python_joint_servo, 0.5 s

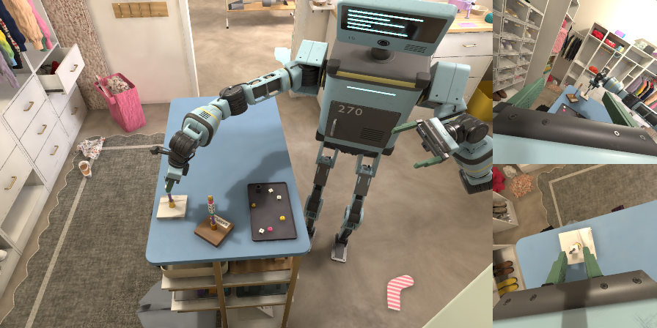R joints 90 49 -66 46 -125 83 63, 591 -620 152, 13 -35 -93, -93 -36 0, 30. L joints 55 33 -11 135 -114 63 25, 446 118 430, 60 -80 -7, -76 -59 27, 110. Torso joints 491. Base. Camera 1242 -81 1046, -67 -24 -71, -34 94 -1
right.servo_j([1.573, 0.862, -1.156, 0.799, -2.186, 1.451, 1.107])
right.gripper.move(0.030)
left.servo_j([0.952, 0.581, -0.197, 2.355, -1.991, 1.095, 0.442])
left.gripper.move(0.110)
torso.move(0.491)
base.move(0.000, 0.000, 0.000)

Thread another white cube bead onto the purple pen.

right.servo_j([1.448, 1.154, -1.120, 1.464, -2.106, 1.599, 1.380])
right.gripper.move(0.025)
left.servo_j([0.950, 0.582, -0.196, 2.352, -1.989, 1.094, 0.439])
